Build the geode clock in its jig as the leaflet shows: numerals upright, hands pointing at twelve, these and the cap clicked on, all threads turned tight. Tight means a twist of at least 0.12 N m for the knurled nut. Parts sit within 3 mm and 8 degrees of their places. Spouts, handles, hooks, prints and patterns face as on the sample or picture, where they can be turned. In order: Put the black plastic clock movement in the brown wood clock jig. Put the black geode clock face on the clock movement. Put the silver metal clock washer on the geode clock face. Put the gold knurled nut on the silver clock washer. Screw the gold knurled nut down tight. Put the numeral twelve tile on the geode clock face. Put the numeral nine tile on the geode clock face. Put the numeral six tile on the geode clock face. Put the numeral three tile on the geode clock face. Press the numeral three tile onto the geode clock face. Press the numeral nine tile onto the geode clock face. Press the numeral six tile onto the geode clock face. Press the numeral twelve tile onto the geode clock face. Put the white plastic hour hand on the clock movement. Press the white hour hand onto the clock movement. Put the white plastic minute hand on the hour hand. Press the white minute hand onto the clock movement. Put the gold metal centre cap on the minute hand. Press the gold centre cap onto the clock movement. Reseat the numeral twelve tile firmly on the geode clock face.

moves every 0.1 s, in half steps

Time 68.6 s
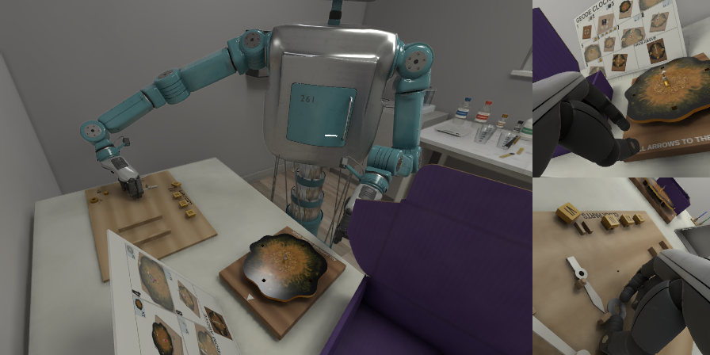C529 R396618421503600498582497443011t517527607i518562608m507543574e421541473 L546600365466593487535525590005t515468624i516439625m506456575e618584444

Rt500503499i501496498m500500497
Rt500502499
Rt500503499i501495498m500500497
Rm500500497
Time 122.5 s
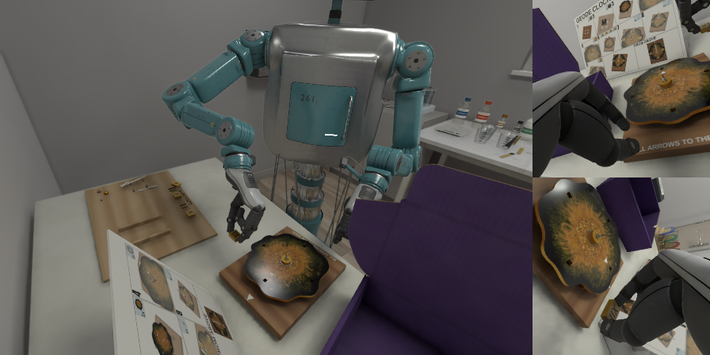C529 R489594356466589469569501428011t515528625i515565626m506544567e440546441 L546600365466593487535525590005t515468624i516439625m506456575e618583444

R571510423500494500500
R557518437497494499500
R542526454
R525532469
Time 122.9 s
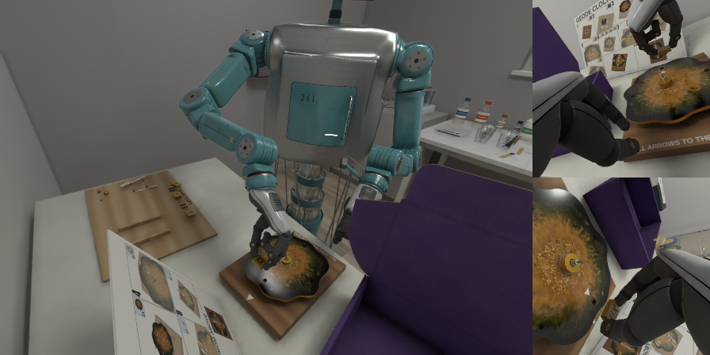C529 R502597342467589468571501430011t515528625i515565626m506544567e455547429 L546600365466593487535525590005t515468624i516439625m506456575e618583444

R514530484500498500500
R504526495
R500516500
hold
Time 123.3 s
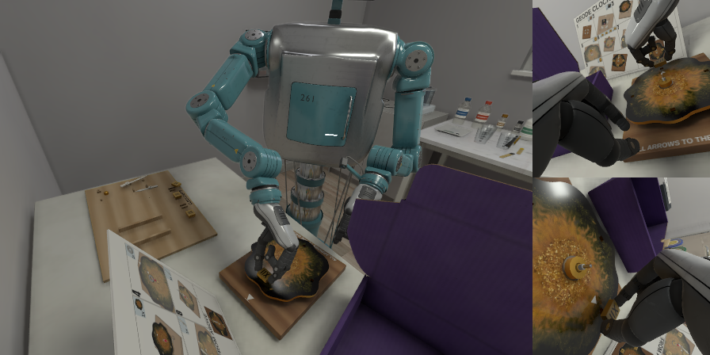C529 R504603340468589468572502431011t515528625i515565626m506544567e459548428 L546600365466593487535525590005t515468624i516439625m506456575e618583444

hold
hold
R499500498501498497500
R501500497500498496500t499506499i501493498m500500499
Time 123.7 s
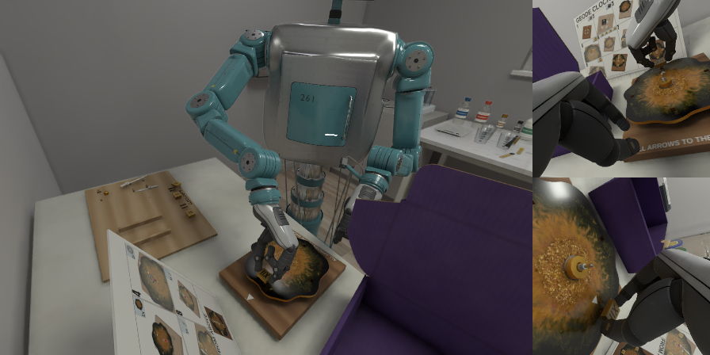C529 R504603340469589468573501431011t515528625i515565626m506544567e459548428 L546600365466593487535525590005t515468624i516439625m506456575e619583444

R499502498501498497500
R500506500
R500508500
R501508502
